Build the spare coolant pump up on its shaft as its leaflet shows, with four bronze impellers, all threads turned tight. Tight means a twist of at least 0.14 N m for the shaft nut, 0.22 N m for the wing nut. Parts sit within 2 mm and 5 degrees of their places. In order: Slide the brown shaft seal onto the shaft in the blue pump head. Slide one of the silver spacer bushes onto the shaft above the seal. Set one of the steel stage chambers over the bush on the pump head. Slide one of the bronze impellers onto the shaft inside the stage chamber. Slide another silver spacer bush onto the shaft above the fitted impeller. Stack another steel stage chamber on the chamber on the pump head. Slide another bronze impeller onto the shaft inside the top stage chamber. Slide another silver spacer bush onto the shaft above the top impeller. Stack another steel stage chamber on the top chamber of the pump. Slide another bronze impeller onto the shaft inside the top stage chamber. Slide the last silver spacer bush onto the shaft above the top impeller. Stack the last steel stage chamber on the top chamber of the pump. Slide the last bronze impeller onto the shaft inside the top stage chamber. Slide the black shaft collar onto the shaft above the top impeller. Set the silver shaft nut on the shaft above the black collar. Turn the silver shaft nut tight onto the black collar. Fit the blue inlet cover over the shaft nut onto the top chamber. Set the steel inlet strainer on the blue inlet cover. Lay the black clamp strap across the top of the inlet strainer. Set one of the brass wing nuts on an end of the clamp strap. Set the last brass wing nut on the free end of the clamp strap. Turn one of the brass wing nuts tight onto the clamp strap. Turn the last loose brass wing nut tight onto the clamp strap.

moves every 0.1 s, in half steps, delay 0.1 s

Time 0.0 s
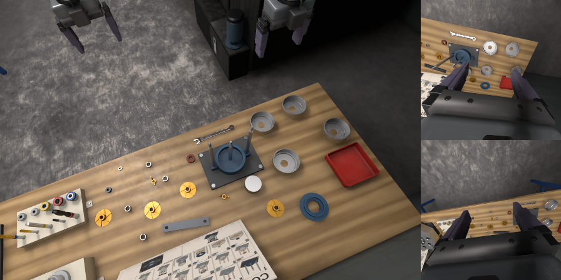C565 R418609373500600500593500536094e355529413 L537610362500600500593500536094e515544433

hold
R499500498
R495500497499498498500
R486498493497496500500
R477498488494494500500
R469498482493490498500
R459498477490486498500e471504522
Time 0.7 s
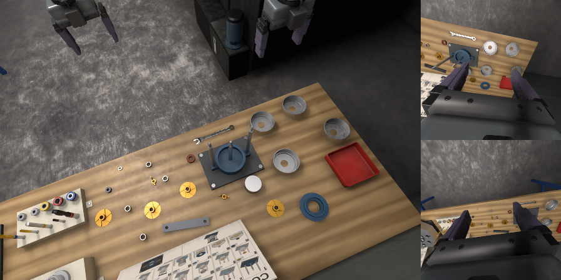C565 R415608371501600497592500539094e351530415 L537610362500600500593500536094e515544433

R451498476489484499500e465506527
R444498474487482500500e458512528
R438502474487480500500e454518529
R434506475486476499500e449524533
R431512478484472500500e446532535
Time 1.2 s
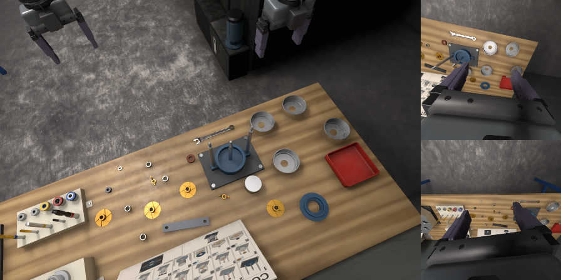C565 R400608364504599486584504555094e339534423 L537610362500600500593500536094e515544433

R431518480484468503500e448538534
R435524482485466505500e448544531
R439530484485462505500e450552527
R447538487484458506500e451560526
R458546491485454507500e456564522
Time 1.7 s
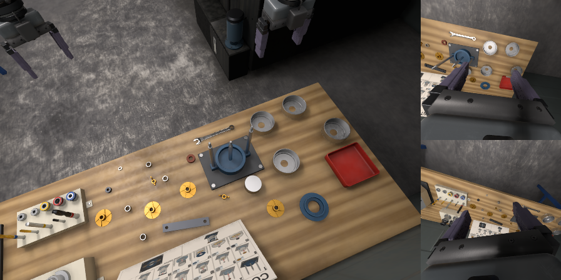C565 R383614359508597476564514575094e327544430 L537610362500600500593500536094e515544433

R471552491485450510500e462568514
R484556490483448511500e467576507
R501560492483444511500e473582499
R518562493483440514500e481578493
R532560491482436516500e491576484
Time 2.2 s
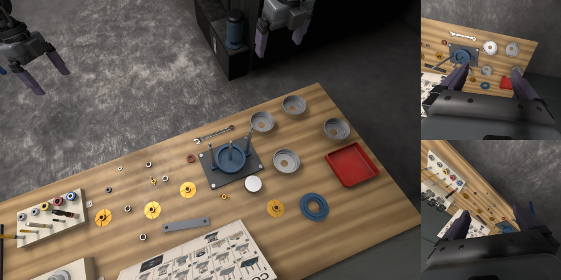C565 R377628356515593467520530593094e317565433 L537610362500600500593500536094e515544433

R548554491480434517500e499576474
R562548492480432520500e505574466
R570544493477430522500e513568463
R577538495475430524500e520558459 Le497496500
R583528495475430524500e525546452
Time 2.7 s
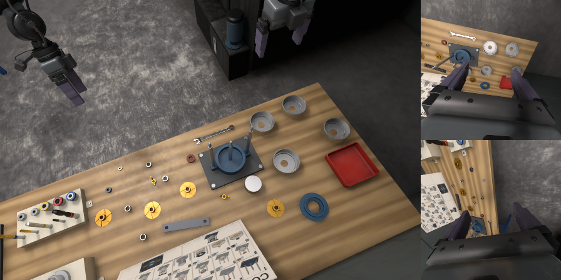C565 R391643354523589461456545578094e317585425 L537610362500600500593500536094e515544433

R594520493471424527500e534544445
R595516498469426529500e535538446
R586510503471434527500e535526452
R576504503472440526500e535516455
R572498504472444526500e536510456
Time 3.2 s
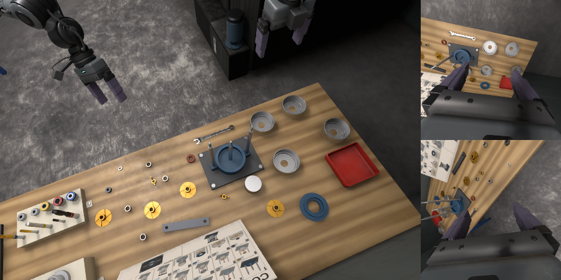C565 R417649354530584455409540514094e329597409 L537610362500600500593500536094e515544433

R566496504474448525500e539508459
R559494505475454524500e534500463
R549494505476460521500e531498471
R544494505477464519500e523494475
R536494506482468518500e525490476
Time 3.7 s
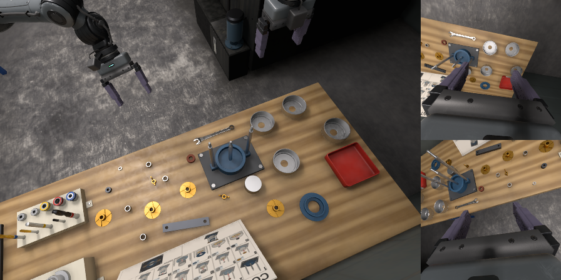C565 R433647355533579449408515464094e338597400 L537610362500600500593500536094e515544433

R529492504486476515500e520496480
R521494503488482510500e515496487
R513498502492488506500
R506498500495494504500
R503498500
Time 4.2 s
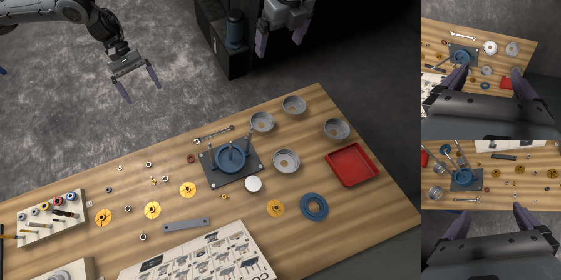C565 R439646356534577446415500447094e342596397 L537610362500600500593500536094e515545433

hold
hold
hold
L502502499
L506504495497496503500
L513506491494494505500
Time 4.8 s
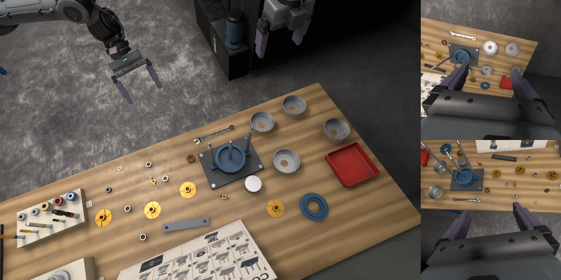C565 R439646356534576445416500446094e342596396 L538610361499600499593501537094e516545433

L521510487491492505500
L527514482490490506500e511514491
L533514477488488508500e519520492
L540516473484486509500e519520492
L548516473481484508500e518520493
